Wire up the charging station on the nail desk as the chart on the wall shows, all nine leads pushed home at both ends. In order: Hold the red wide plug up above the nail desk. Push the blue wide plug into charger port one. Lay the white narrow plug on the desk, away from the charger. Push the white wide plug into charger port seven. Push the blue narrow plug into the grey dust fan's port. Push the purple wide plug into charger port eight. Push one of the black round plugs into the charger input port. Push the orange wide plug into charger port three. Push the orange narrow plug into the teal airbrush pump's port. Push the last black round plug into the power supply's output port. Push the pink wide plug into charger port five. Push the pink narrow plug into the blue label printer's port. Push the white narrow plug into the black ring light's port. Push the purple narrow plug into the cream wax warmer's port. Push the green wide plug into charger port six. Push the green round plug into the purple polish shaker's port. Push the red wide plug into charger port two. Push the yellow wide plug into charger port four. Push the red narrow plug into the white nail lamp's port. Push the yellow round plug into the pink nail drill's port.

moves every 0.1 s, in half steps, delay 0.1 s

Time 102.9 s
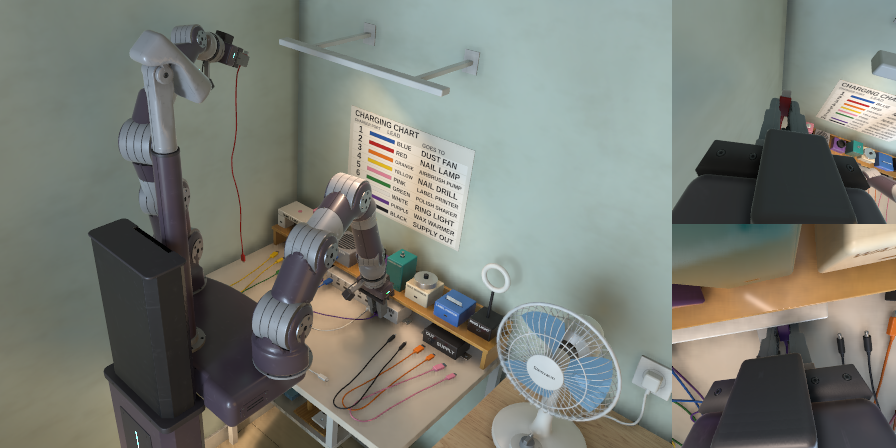C531 R543784606518597519572500430019e514670564 L446623657540542581587510452015e407637554

R495470491
R492450488
R488438487
R491434479500498500500
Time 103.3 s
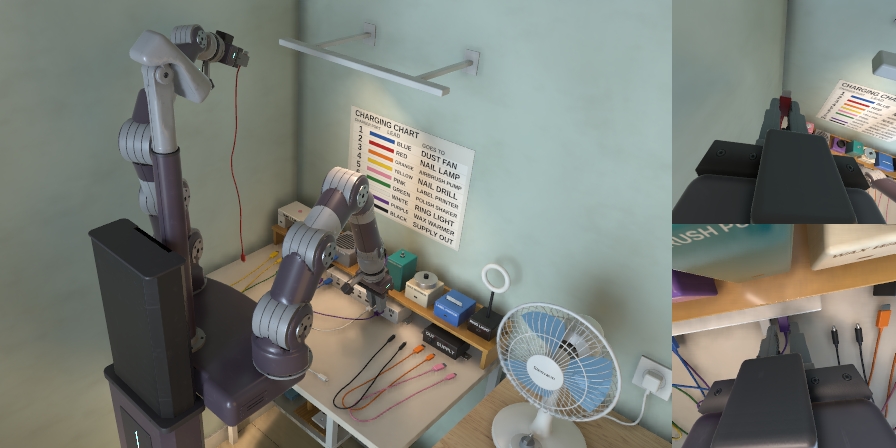C531 R542777604519596519572500430019e512665562 L446623657540542581587510452015e407637554

R498436463500496500500
R508456442499492501500
R523492420499490501500e522472462 Le499500499
R533524419499490499500
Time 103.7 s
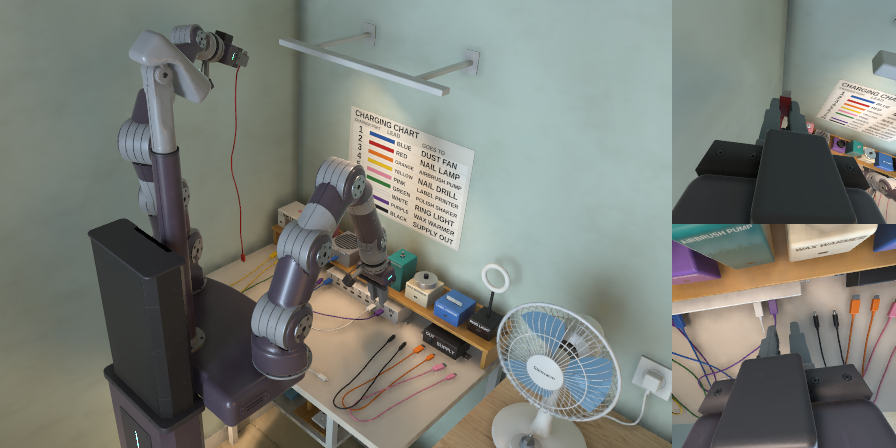C531 R542766595518596520575500434019e509654552 L446623657541542581587510451015e407637554

R534550437499494499500
R528554460
R520542475497498500500
R512526483
